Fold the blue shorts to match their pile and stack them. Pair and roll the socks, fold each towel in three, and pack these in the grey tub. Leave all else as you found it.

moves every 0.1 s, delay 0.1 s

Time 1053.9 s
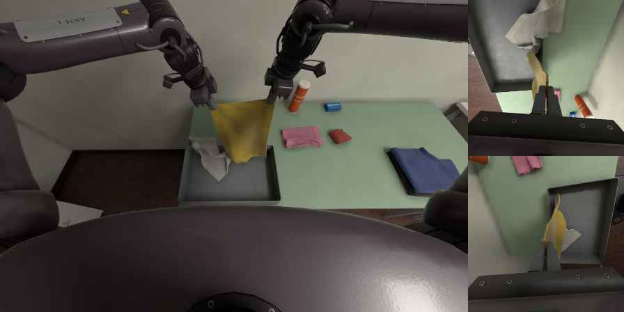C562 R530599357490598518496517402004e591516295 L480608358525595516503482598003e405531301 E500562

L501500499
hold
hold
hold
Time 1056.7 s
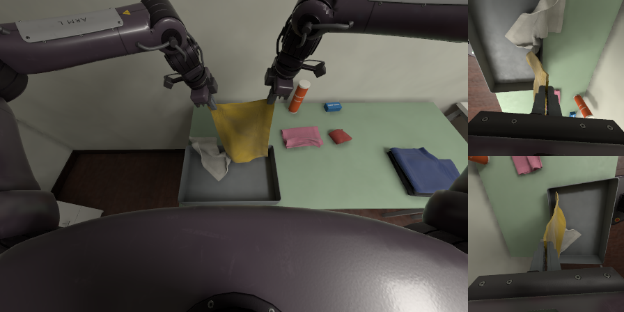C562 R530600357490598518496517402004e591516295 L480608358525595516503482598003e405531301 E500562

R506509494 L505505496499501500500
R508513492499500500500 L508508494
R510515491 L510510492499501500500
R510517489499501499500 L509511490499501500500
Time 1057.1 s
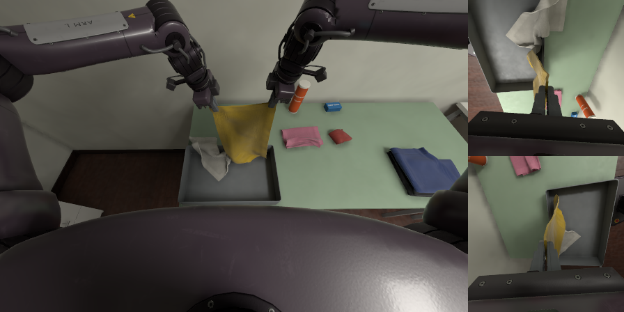C562 R532604355490598517496517401004e594519294 L483611357525596515504484599003e407533303 E500562

R509516487499501499500 L508511489
R507515486499501500500 L507512487500501501500
R507515485e507505497 L507513486499501501500
R507515483499500500500 L507513485499500501500
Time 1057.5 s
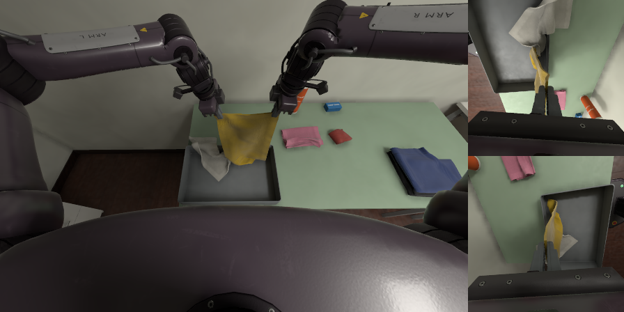C562 R536612350491598516494515401004e598522293 L487616352524596513506485599003e408535304 E500562

R507514483499500500500 L506513485499500501500
R506514483498501500500 L505514484499500501500
R505514483 L504514483499500501500
R504514482 L503513483499500501500
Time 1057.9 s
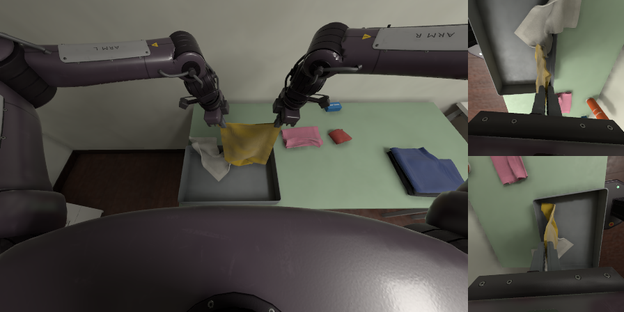C562 R539618343491599514493513401004e601525291 L489623346523597511506487599003e409538305 E500562

R502514482499500500500 L502513483499501501500e503503502
R501514482 L501513484499501501500
R501513483499501500500 L500513484
R500514482 L500513484499500501500
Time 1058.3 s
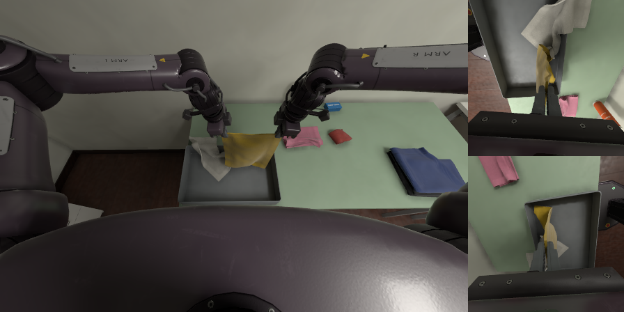C562 R540625336491599512493512401004e604528290 L490629340521597510508488599003e410540305 E500562

R500514482499500500500 L500513484499500502500
R500514482499500500500 L500513483
R500514482 L500513482499501501500
R500513482499501500500 L499513482
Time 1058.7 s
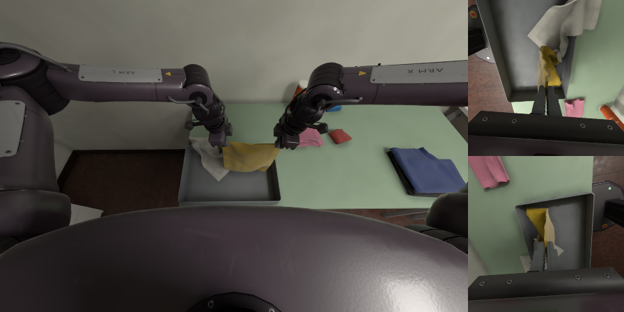C562 R540631328491599511492510401004e606531289 L491635333519598508508490599003e410543306 E500562

R500512482 L499512483
R500510485 L499510487499500501500
R499507489499500500500e503511500 L500507490
hold
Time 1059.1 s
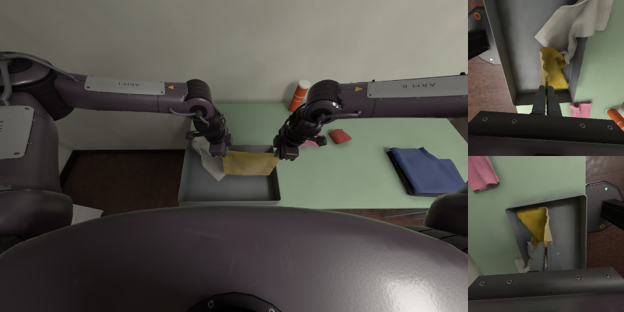C562 R541637322491599510492509401004e608535289 L491640327518598507509491599003e411546306 E500562

R500500498
L499499499
hold
hold
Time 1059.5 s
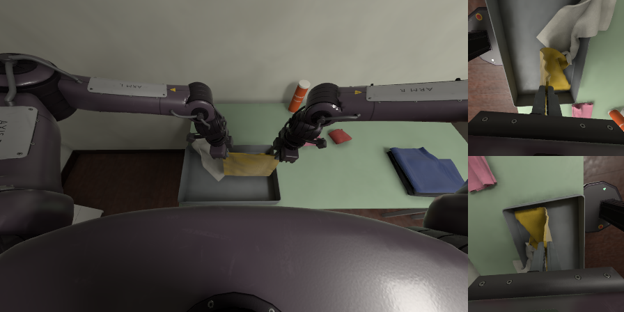C562 R541637321491599509492509401004e608536288 L491641326518598507509492599003e410546306 E500562

hold
R499499499 L499499499
hold
R499500499 L499499499
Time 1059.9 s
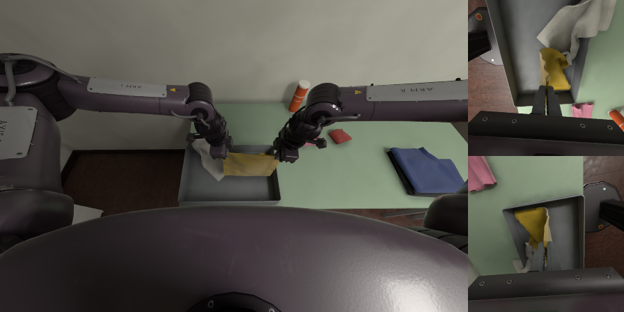C562 R540637321491599509492509401004e608536288 L491641326518598507509492599003e410546306 E500562

hold
hold
hold
hold
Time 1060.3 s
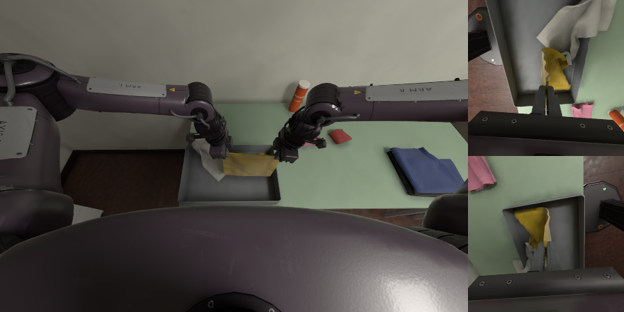C562 R540637321491599509492509401004e608536288 L490641326518598507509492599003e410546306 E500562

hold
R499499499
hold
hold
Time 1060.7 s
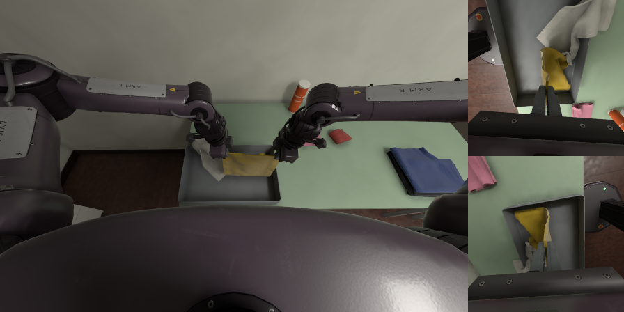C562 R540637322491599509492509401004e608536289 L490641326518598507509492599003e410546306 E500562

hold
hold
hold
hold
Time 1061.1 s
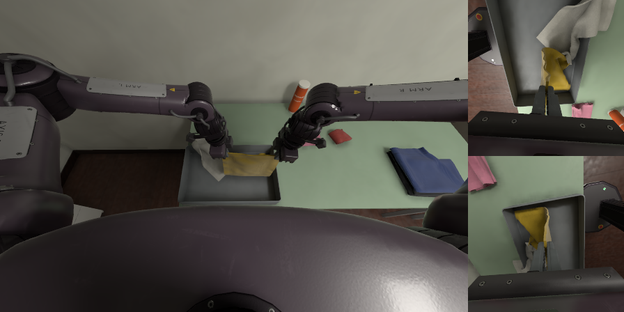C562 R540637322491599509492509401004e608536289 L490641326518598507509492599003e410546306 E500562

hold
hold
hold
hold
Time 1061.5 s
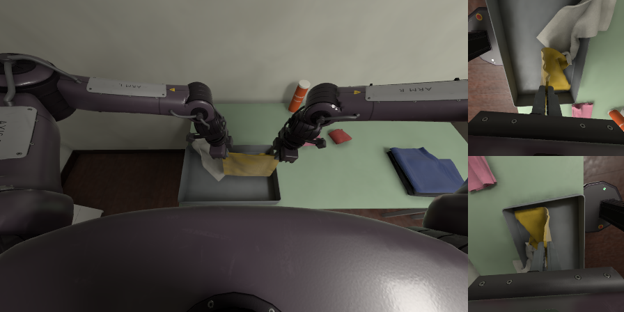C562 R540637322491599509492509401004e608536289 L490641326518598507509492599003e410546306 E500562

hold
hold
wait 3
R499501495 L499499495
R499503492 L498499490
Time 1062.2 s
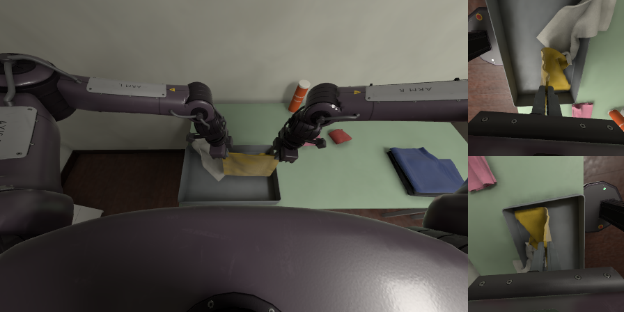C562 R540637321491599509492509401004e608536288 L490641326518598507509492599003e410546306 E500562

R499506489500499500500 L498499485500499500500
R499507487500498499500 L498499482500498500500e498498499
R498506486 L498499481
R498506486499499500500 L498498482499499500500
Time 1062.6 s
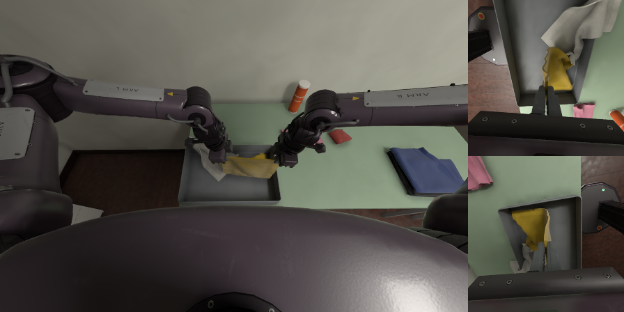C562 R540641317491599509493508401004e608538289 L490641320518598507507491599003e409546305 E500562

R498505486499499500500 L498499482499498500500
R498503487500498500500 L498498482499498500500
R498502487 L498498482
R498501487499499500500 L499497482500499500500
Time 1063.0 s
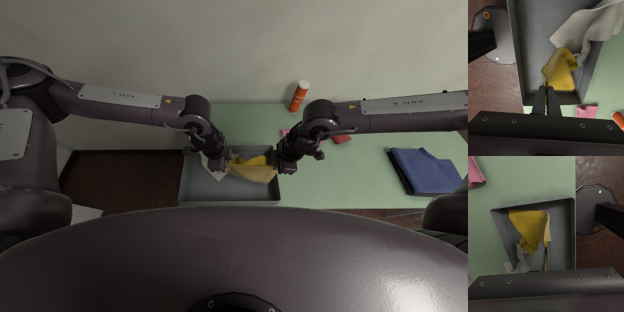C562 R539643311491599508496508400004e609539288 L489640312518598506505493600003e407547305 E500562

R498500487499499500500 L499496482500498501500
R498500487500499500500 L498495483499498501500
R498500487500498500500 L498494483499499501500
R498499487 L498493483499499501500
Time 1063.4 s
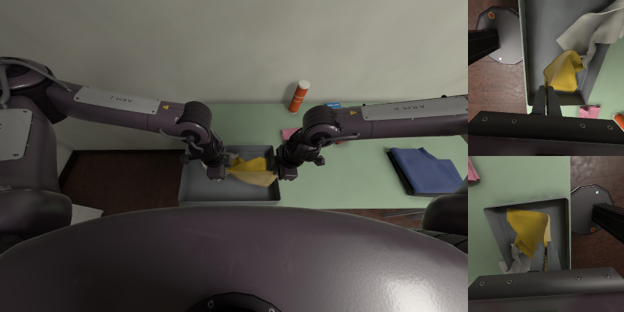C562 R539643306491599507497507400004e609540288 L489639305517598506503493600003e408547305 E500562

R497499488499499500500 L498492483499499501500e505494502
R497500489499499501500 L498491484499499502500
R497500491 L498492487
R499499493 L499495491500499501500
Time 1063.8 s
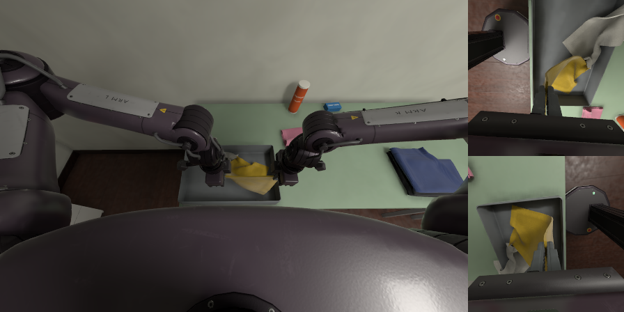C562 R538643302490599506499506400004e610540287 L488635299514599505501494600003e410544306 E500562

R499499496500499500500 L499497495
hold
L499499499
hold
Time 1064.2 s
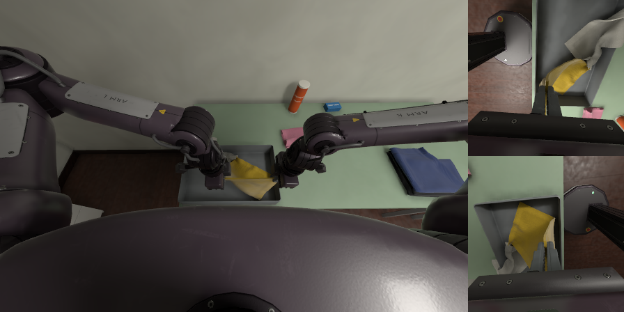C562 R537643301489599506500506400004e610540287 L488634297514599506501494600003e410544306 E500562

hold
hold
hold
hold
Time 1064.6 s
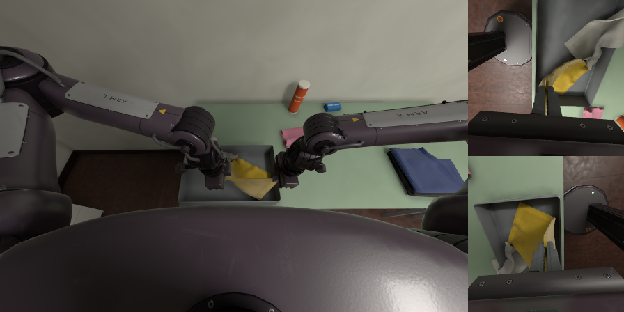C562 R537643301489599506500506400004e610540287 L488634297514599506501494600003e410544306 E500562

hold
hold
hold
hold
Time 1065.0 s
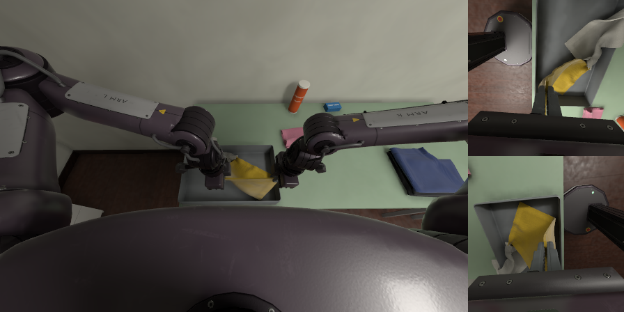C562 R537643301489599506500506400004e610540287 L488634297514599506501494600003e410544306 E500562

hold
R497499498500502500500 L497503502500501500500
R494499497500504500500 L493507505500503500500
R492499496500506500500 L491510509500506499500
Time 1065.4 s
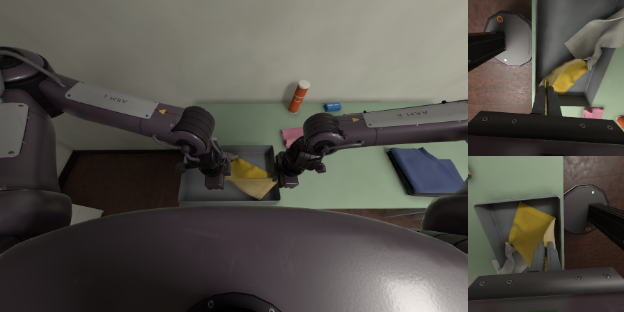C562 R537643301489599506498506400004e609541288 L487635298514599505502494600003e408544306 E500562

R490498495499508500500 L489511512500507499500
R490497495499508499500 L490511513500508500500
R491497496500508499500 L492509514500508500500
R492498498500509500500 L495507515500509500500
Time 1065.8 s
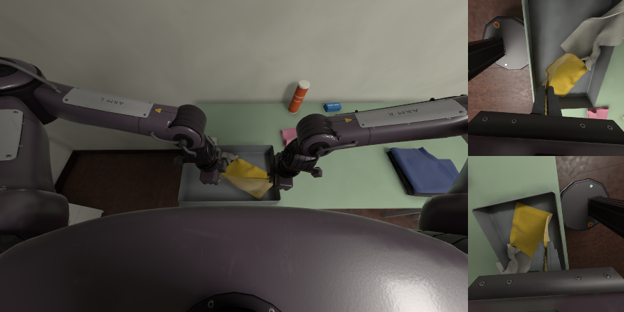C562 R533642299491599506487505401004e606541292 L484640304515599503513495599003e404546303 E500562

R493497498500509501500 L498504515499509500500
R494497498500509500500 L499503515500509500500
R495497499499510500500 L500502516500510500500
R495496499499510500500 L501502517500510500500e507495504
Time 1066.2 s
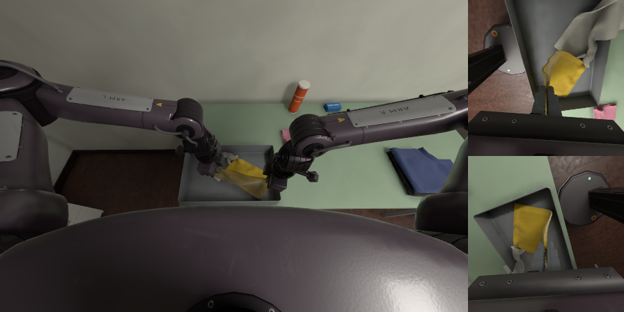C562 R530641299491599507473505404004e603541295 L482642311515599501527495596003e404546303 E500562

R494496499500510500500 L501502518500510500500
R495496500500510500500 L501501519500511500500
R496496501499510500500 L502500519500510500500
R497496501500509500500 L502500515500508500500
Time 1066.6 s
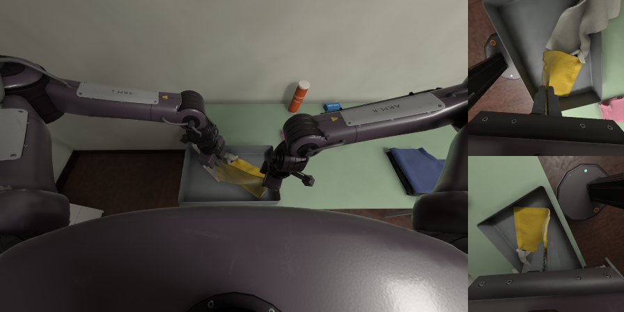C562 R528640299492599507458504409004e600541297 L483644320515599498542496591003e408545305 E500562

R498498500500506500500 L501500509500506500500
L500499504500503500500
R500499498
hold
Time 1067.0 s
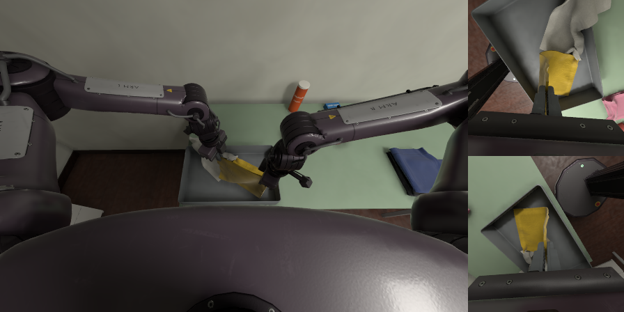C562 R527640299493599508452503413004e599541297 L484644323514599496548496588003e409545305 E500562

hold
hold
hold
hold
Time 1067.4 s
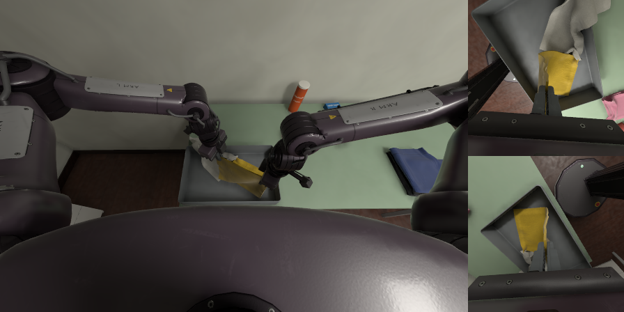C562 R528640299493599508452503413004e600541297 L484644324514599496548496588003e409545306 E500562

hold
hold
hold
hold
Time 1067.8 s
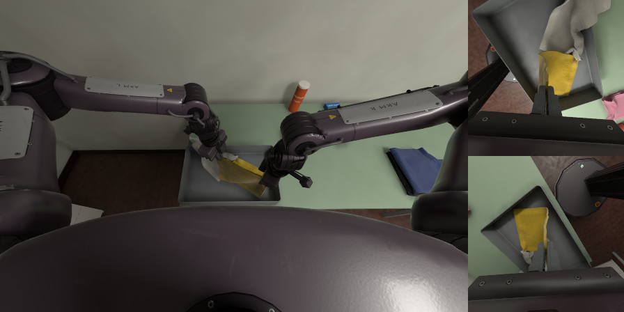C562 R528640299493599508452503413004e600541297 L484644323514599496548496588003e409545306 E500562

hold
R500496500 L501493500500501500500
R501493501500501501500 L501487501
R501491503 L502483503500501501500
R502492504 L503483504
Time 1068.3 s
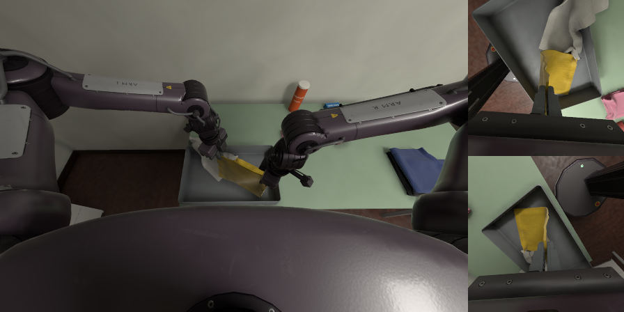C562 R528638300492599508451503413004e601540296 L484641324514599496549496587003e410543306 E500562

R504496506501500500500 L504489507
R505501509 L505498508
R505505511 L506504511
R506507512 L507507512
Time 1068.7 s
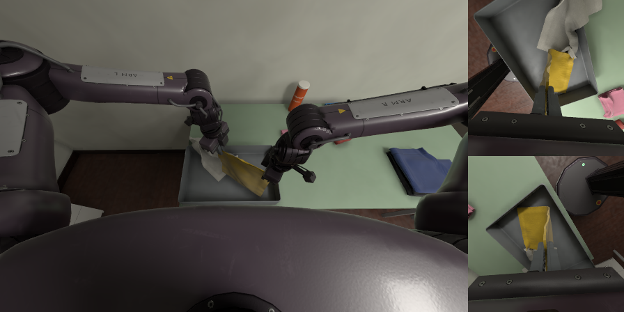C562 R530637304492599509451504413004e603540294 L486637328513599496549497587003e413542307 E500562

R508510514 L507510514
R509512515501500500500 L508512515501500499500
R509513515 L509513515
R509514515501500499500 L509513515
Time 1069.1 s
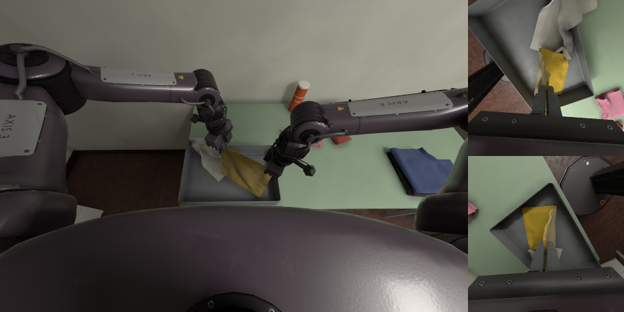C562 R533642310492599509451504413004e605543292 L490642335514599496549496587003e418545309 E500562

R508514515e498504502 L508513515501500500500
R508514515e498503502 L507514515e518506505
R507513514 L506514513501500500500
R507512512501500499500 L507511513
